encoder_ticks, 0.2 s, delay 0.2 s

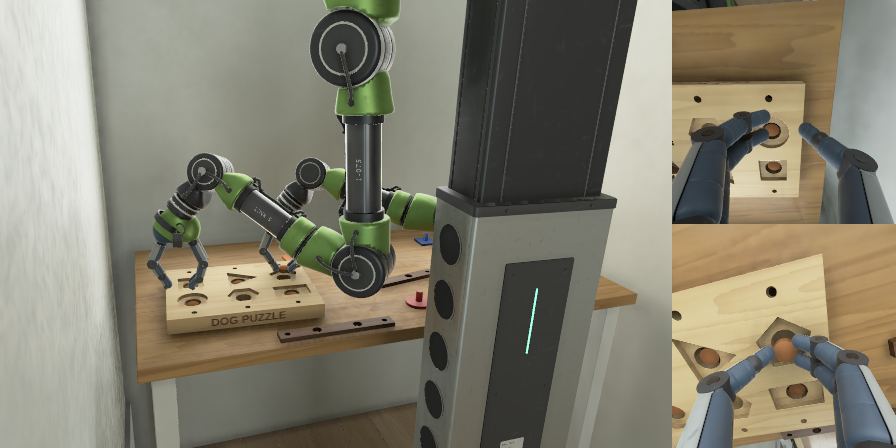R joints -55 22 83 18 -70 152, 390 272 61, 0 -1 -100, -14 -99 1, 19, tips 0 -18 145, 12 17 146, -12 17 146. L joints 53 -11 131 -19 -85 -154, 255 515 102, 0 -1 -100, 11 99 -1, 31, tips 0 25 146, 12 -23 146, -12 -24 147. Torso joints 622. Base. Camera -799 534 563, 90 -30 -31, -30 -95 4
1426,2301,2993,2257,1254,3774,19,0,-18,145,12,17,146,-12,17,146,2657,1918,3543,1835,1086,297,31,0,25,146,12,-23,146,-12,-24,147,622,0,0,2048

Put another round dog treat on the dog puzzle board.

1425,2299,2979,2260,1272,3769,4,0,-11,143,12,11,145,-12,12,145,2657,1918,3543,1835,1086,296,31,0,25,146,12,-23,146,-12,-24,147,622,0,0,2048
